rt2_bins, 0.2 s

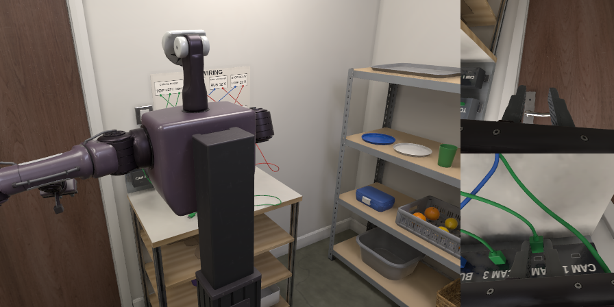R 670 -34 86, 53 -1 -85, 2 100 0, 17. L 484 367 211, 74 -18 -65, 23 97 -1, 31. Base. Camera -783 367 792, 81 -46 -36, -50 -87 -2

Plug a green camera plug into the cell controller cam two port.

0 136 127 128 128 129 127 255 128 128 128 128 128 128 184 128 128 128
